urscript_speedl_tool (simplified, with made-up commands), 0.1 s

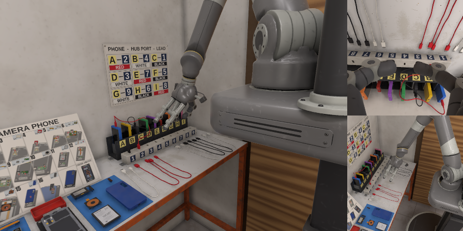R 19 282 933, -21 96 21, -70 0 -71, 27, tips 0 -26 157, 30 125 157, 0 24 160, -30 125 157. Base. Camera 1267, -1 27 96, 100 4 0

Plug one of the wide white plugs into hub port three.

speedl(in_tool([0.065, -0.053, 0.012, 0.02, 0.16, -0.02]), a=5)
rq_move(210)
set_thumb([0.000, 0.000, 0.000])
set_index([0.000, 0.000, 0.000])
set_middle([0.000, 0.000, 0.000])
set_ring([0.000, 0.000, 0.000])
set_base([0.000, 0.000, 0.00])
